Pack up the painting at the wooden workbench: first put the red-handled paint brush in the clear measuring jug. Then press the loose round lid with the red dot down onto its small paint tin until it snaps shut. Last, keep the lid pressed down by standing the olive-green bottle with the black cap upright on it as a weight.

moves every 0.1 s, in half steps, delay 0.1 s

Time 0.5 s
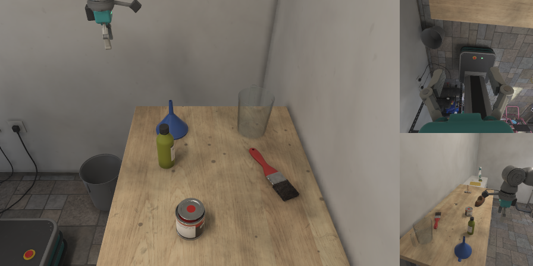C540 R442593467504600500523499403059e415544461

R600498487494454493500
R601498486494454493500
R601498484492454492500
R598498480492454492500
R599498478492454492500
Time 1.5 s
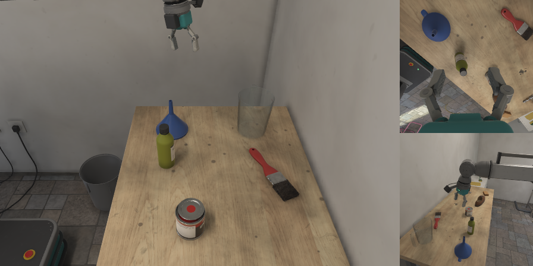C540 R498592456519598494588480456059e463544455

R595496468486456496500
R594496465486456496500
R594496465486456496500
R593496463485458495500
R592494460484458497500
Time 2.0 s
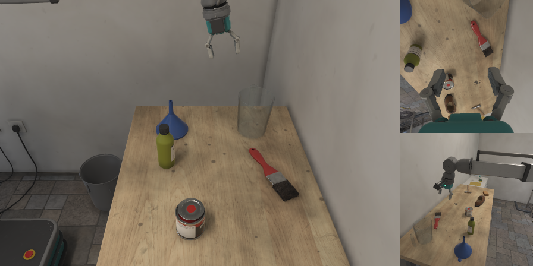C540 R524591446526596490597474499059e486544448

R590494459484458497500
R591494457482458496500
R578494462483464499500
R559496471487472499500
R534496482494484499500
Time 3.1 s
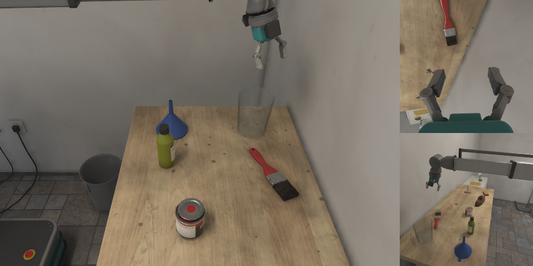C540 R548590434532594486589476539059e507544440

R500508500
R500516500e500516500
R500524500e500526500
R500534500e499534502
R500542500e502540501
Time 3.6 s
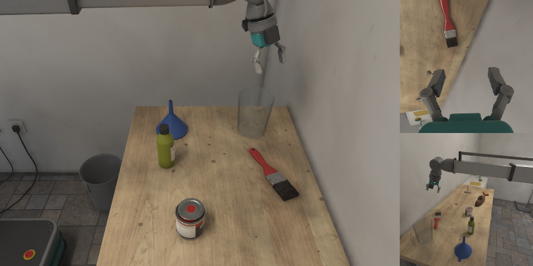C540 R548595435532594486589476539059e507550440

R500548500e502544501
R500554500e504544500
R500556500e504544500
R498554499e503542499
R498552499e500542500
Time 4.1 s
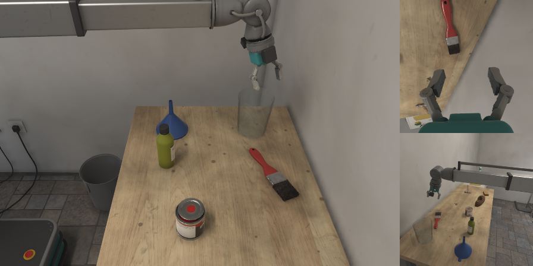C540 R548608435531594487589477539059e508562440

R500554500e502542501
R500554500e502542501
R500554500e502542501
R498554499e500542500
R500554500e500542500
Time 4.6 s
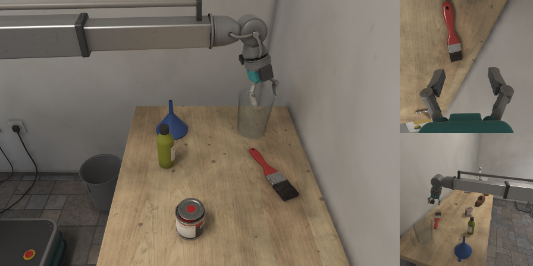C540 R548621435531594487589477539059e508575440

R500554500e502542501
R499554502e499542502
R499554502e499542502
R500554500e500544500
R498552499e500542500
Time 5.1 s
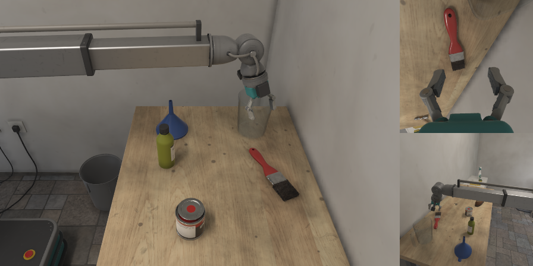C540 R548633435531594487589477539059e508587440

R498554499e500542500
R500552500e502542501
R500554500e502542501
R500556500e502544501
R500552500e502542501
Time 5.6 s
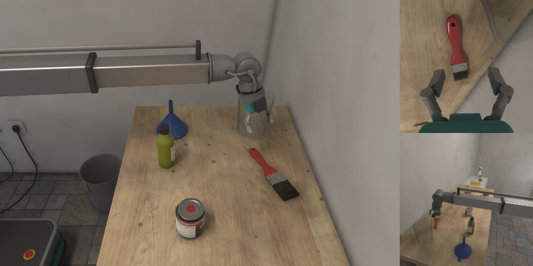C540 R548646435531594487589477539059e508600440

R500554500e500542500
R500552500e500542500
R500550500e500542500
R498544499e497542501
R498536499e497538503
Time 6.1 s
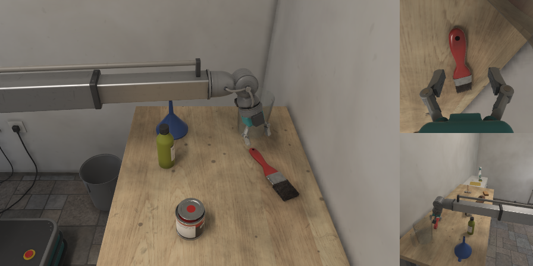C540 R548658435531594486589476539059e507612440

R500524500e499526502
R500510500e501512503
R500502500
hold
hold
hold
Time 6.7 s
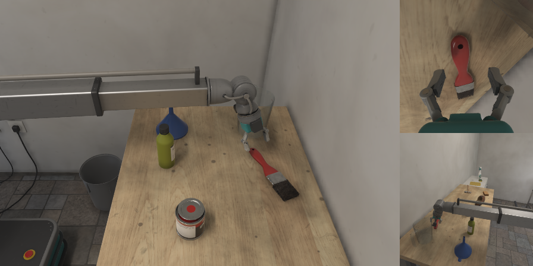C540 R548661435532594486589476539059e507616440

R500506500e499508502
R500522500e499522502
R500536500e499536502
R500540500e499540502
R500532500e499534502
R500516500e499518502
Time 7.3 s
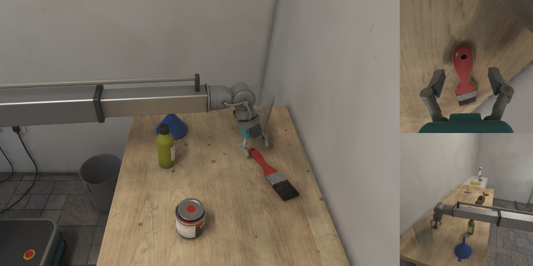C540 R548669435532594486589476539059e507624440

hold
R497498501
hold
R500500500
R500500500500500500460
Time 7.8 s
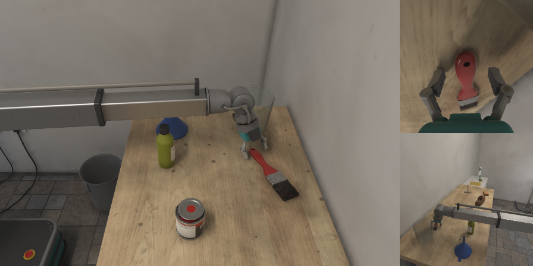C540 R548670435532594486589476539059e507624440

R499500497500500500460
R497500497500502500460
R499500497500502500460
R500500500498500499460
R500500500498500499463
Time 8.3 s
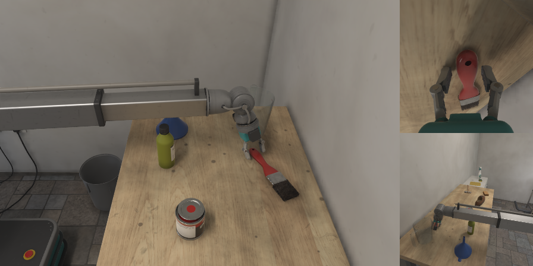C540 R548670434531594486589476538033e507624440

R502500501500500500500
hold
R502502501
hold
hold
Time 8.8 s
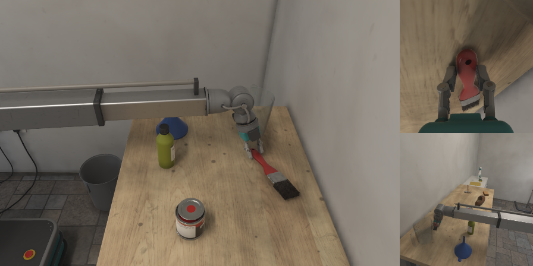C540 R548670434532594485589475538027e507624440

R502502501
R502496501
R502488501e502486501
R502478501e502476501
R503470499e503468499
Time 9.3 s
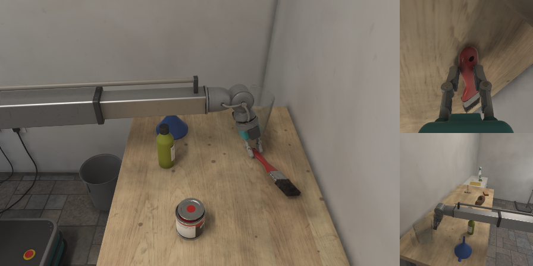C540 R548667434532594486589475538014e507621440

R501462498e501462498
R500454500e500458500
R500500500e503492499
Re500520500
hold
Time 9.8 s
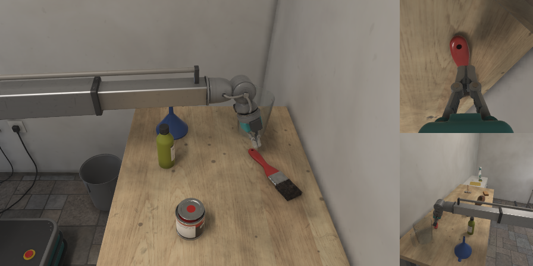C540 R548663434531594486589476539000e507617440

hold
hold
R501500498499498502540
R506504492492492518540
R510508483485488533540
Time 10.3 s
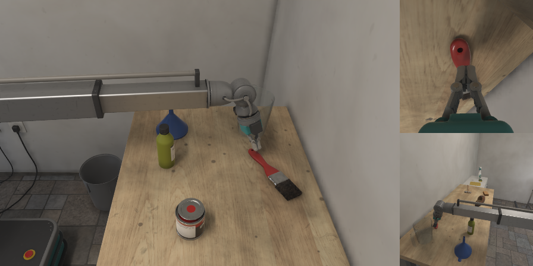C540 R548663433527595484589482542003e510617440

R510506487489490526540
R502502495495496511540
R497498501499500502540
hold
R500498500
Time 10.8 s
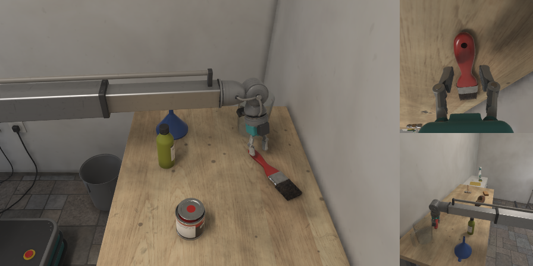C540 R549665432516597480589495546045e516617441

hold
hold
hold
R500500500
R500510500e500512500
R500526500e500526500
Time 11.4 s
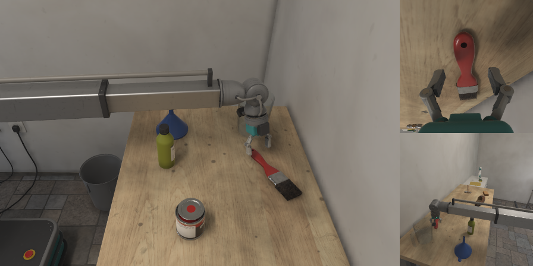C540 R549665432516597480589494546059e516618440

R500536500e500536500
R500532500e499532502
R500518500e499518502
hold
hold
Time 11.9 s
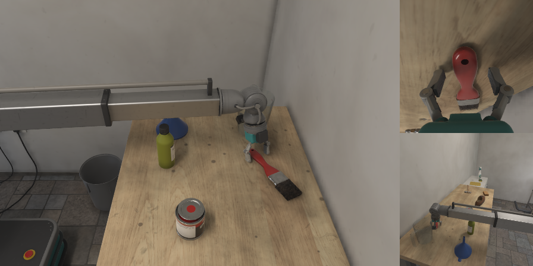C540 R550672432516597480589494546059e516624440

hold
hold
R498498499500500500460
R498498499500500500460
R500498500500500500460
R500500500500500500460
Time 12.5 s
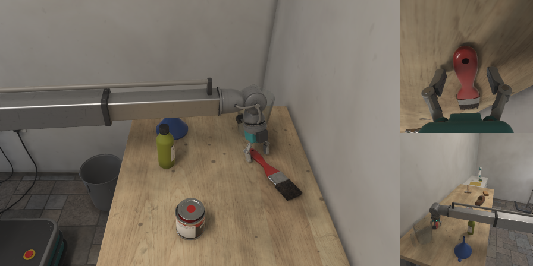C540 R549671432516597480589494546050e516624440

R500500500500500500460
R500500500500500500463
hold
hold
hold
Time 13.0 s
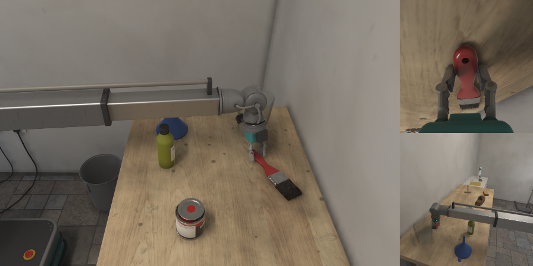C540 R549671432516597480589495546030e516624440

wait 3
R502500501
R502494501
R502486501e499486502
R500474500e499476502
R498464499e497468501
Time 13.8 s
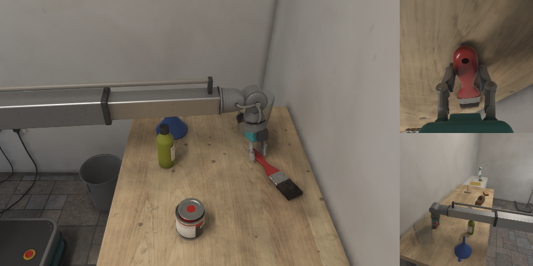C540 R550669432516597480589495546030e516621440

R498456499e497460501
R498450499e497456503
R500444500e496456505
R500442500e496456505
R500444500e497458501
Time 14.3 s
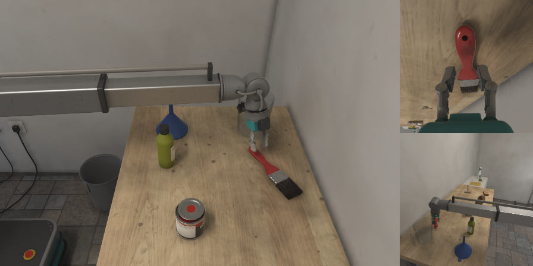C540 R549657432517596479589494546029e515609441

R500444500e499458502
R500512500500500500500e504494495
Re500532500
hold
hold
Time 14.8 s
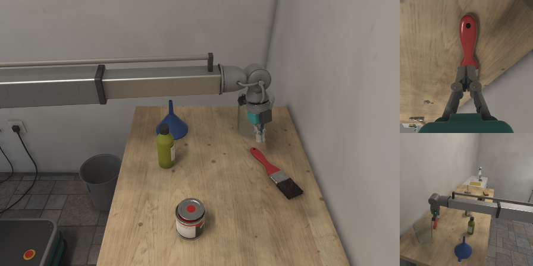C540 R550656432517596479589495546000e515608441

hold
R500502509509500504540
R503506517516500509540
R502504510512500508540
R501500503505500502540
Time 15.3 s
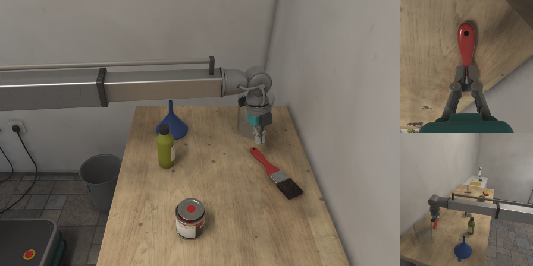C540 R550656434513598486589495545008e518608440

R500498500502500501540
R500500500500500500538
R500500500
hold
hold
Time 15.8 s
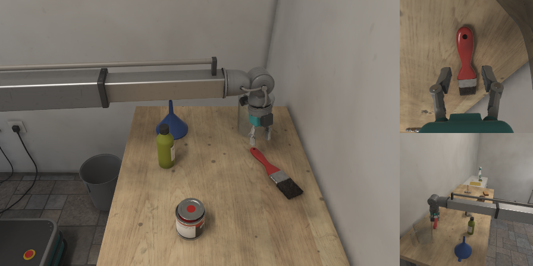C540 R550656434513598487589495545051e518608439

hold
hold
R498504499
R500518500e500518500
R500534500e500534500
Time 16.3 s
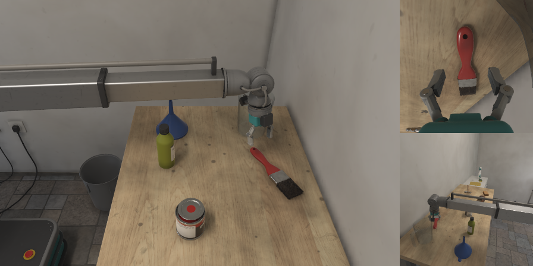C540 R550657434513598487589495545059e518610439

R500546500e503542499
R500552500e503544499
R500550500e503544499
R500542500e499542502
R498526499e499528502
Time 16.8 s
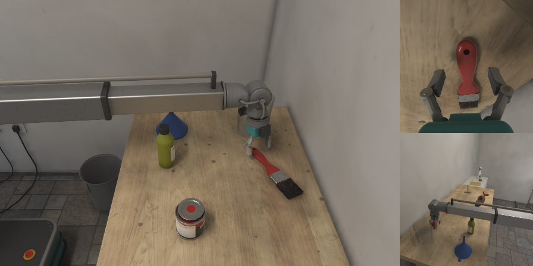C540 R550669434512598487589495545059e518622439

hold
hold
hold
hold
R502500501500502500460
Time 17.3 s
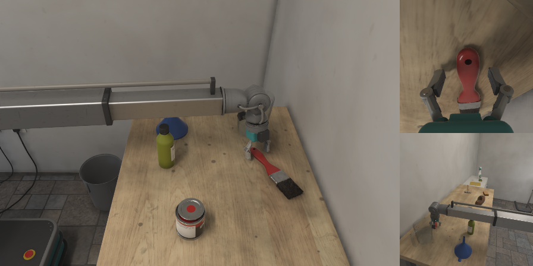C540 R550671434513598487589495545059e518623439

R503500503500502500460
R501500503500502500460
R500500500500500500460
R500500500500500500460
R500500500500500500461
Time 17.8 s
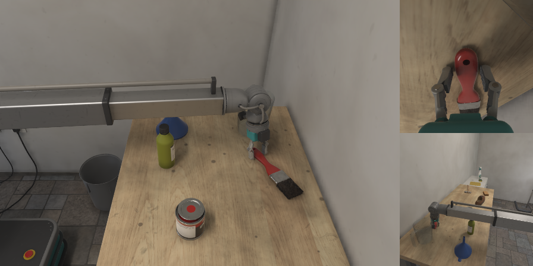C540 R550671434512598487589495544031e518623440

hold
hold
R500498500
R500492500e500492500
R500480500e500482500
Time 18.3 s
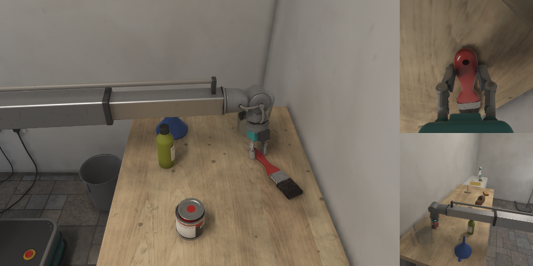C540 R550671434512598487589495544030e518622440

R498470499e500470500
R498460499e500464500
R500454500e499458502
R500446500e499456502
R500442500e498456504
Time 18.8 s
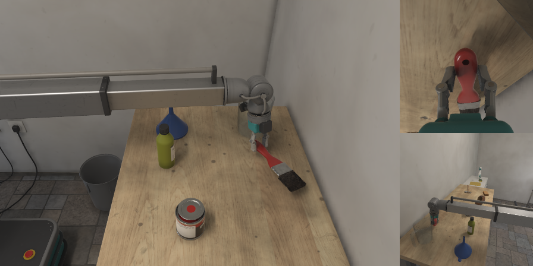C540 R550660434513598486589495544030e518612440

R500442500e498458504
R500444500e499458502
R500442500e499458502
R500444500e499458502
R497444501e500458500
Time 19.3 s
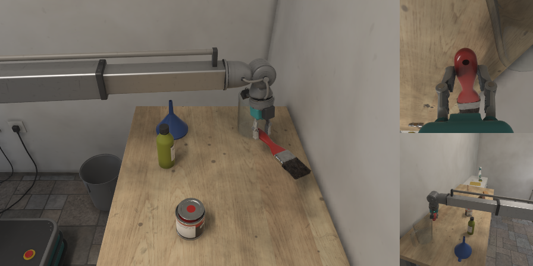C540 R550647434513598486589494544030e518599440

R497444501e500458500
R500444500e500456500
R500442500e502456501
R500442500e500456500
R500444500e500458500
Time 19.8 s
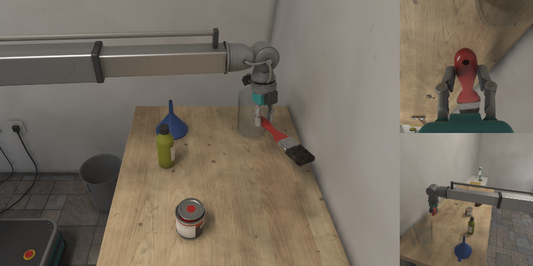C540 R550635434513598486589494544030e518587440

R500442500e500456500
R500442500e500458500
R498442499e500458500
R498444499e500458500
R500444500e500458500
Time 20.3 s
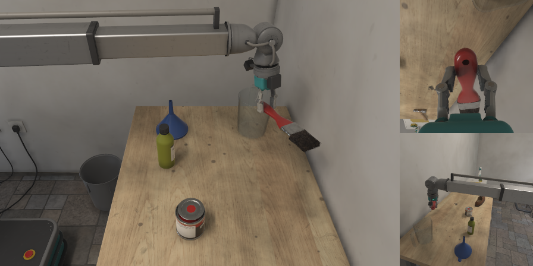C540 R550622434513598486589494544030e518574440

R500442500e502458501
R500446500e502458501
R500454500e503458499
R500464500e503466499
R498480499e500480500
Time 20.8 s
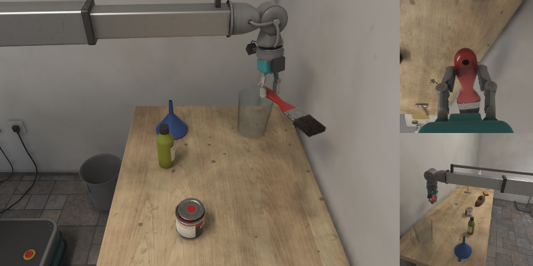C540 R550611434512598487589495544030e519563440

hold
hold
R500500500
hold
hold
R503498512506508492500
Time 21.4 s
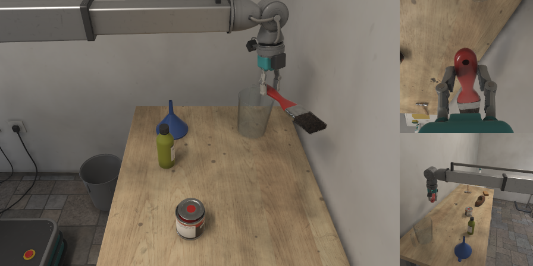C540 R550610434512598487589495544030e518562440

R508496526514518484500
R510494537519528478500
R514492543524532476500
R513490545527534475500
R513486545529534474500
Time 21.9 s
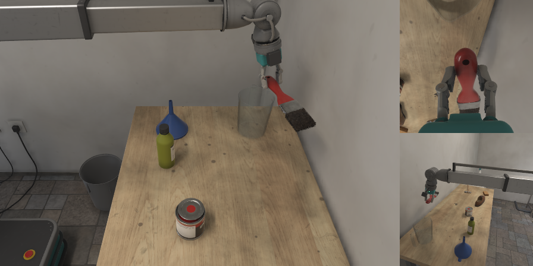C540 R553609444530595500594471517030e513562443

R512484542530534476500
R511482540534534478500
R509480539535532480500
R507476538535532480500
R505472537534532482500
